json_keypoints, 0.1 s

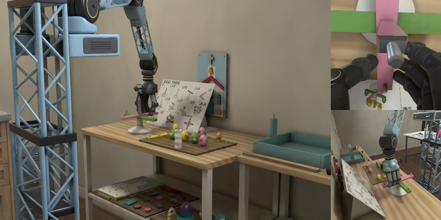R 702 489 111, -1 2 -100, -11 99 2, 25, tips 0 -25 175, 30 22 178, 0 23 178, -30 24 178. Camera -668 -1558 527, 58 80 -16, 81 -59 -1
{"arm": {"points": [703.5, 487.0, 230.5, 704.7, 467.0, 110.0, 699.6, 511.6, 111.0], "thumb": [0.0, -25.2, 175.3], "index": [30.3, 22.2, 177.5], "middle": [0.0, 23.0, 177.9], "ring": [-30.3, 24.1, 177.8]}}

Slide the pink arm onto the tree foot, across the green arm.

{"arm": {"points": [703.0, 486.2, 226.5, 703.4, 473.8, 106.2, 700.0, 503.4, 106.8], "thumb": [0.0, -11.7, 170.9], "index": [30.3, 13.7, 174.8], "middle": [0.0, 14.0, 175.7], "ring": [-30.3, 17.6, 176.0]}}
